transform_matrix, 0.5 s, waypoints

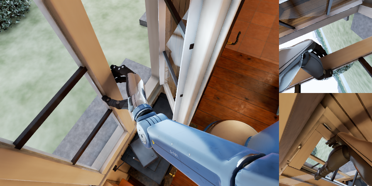R 526 71 1954, 22 97 -13, 97 -23 -7, 136, tips 21 -16 175, 30 148 177, 6 149 178, -18 150 173, -40 147 146. L 754 485 1502, 94 16 -30, -17 99 -1, 65, tips 23 -23 176, 30 -109 178, 5 -111 178, -18 -111 172, -39 -126 155. Camera 422 690 2086, 33 -36 -87, -85 -52 -11
right matrix: 0.096 0.970 0.221 0.526 0.106 -0.231 0.967 0.071 0.990 -0.070 -0.125 1.954; gripper: 0.136; thumb: 0.021 -0.016 0.175; index: 0.030 0.148 0.177; middle: 0.006 0.149 0.178; ring: -0.018 0.150 0.173; little: -0.040 0.147 0.146
left matrix: -0.291 -0.167 0.942 0.754 -0.057 0.986 0.157 0.485 -0.955 -0.008 -0.296 1.502; gripper: 0.065; thumb: 0.023 -0.023 0.176; index: 0.030 -0.109 0.178; middle: 0.005 -0.111 0.178; ring: -0.018 -0.111 0.172; little: -0.039 -0.126 0.155

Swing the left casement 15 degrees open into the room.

right matrix: 0.096 0.971 0.221 0.528 0.105 -0.231 0.967 0.072 0.990 -0.069 -0.124 1.954
left matrix: -0.289 -0.040 0.956 0.717 -0.020 0.999 0.036 0.487 -0.957 -0.009 -0.290 1.501; gripper: 0.048; thumb: 0.023 -0.051 0.171; index: 0.029 -0.089 0.175; middle: 0.006 -0.097 0.176; ring: -0.017 -0.107 0.172; little: -0.039 -0.125 0.155
